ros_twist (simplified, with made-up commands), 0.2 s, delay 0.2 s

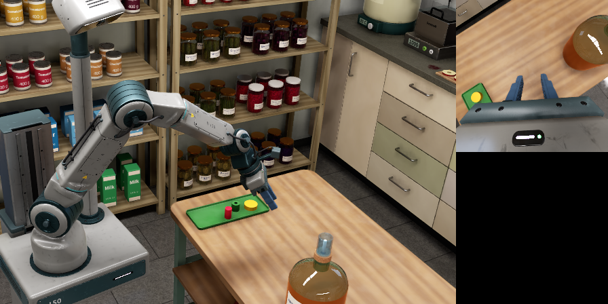R 283 559 1066, 31 44 -84, 81 -59 -1, 36. Base. Camera 1416 -492 2107, -69 53 -50, 58 81 6

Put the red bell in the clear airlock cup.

twist: {linear: {x: -0.211, y: 0.026, z: -0.107}, angular: {x: -0.01, y: 0.03, z: 0.28}}
gripper: {position: 0.036}
cmd_vel: {linear: {x: 0.000, y: 0.000}, angular: {z: 0.00}}
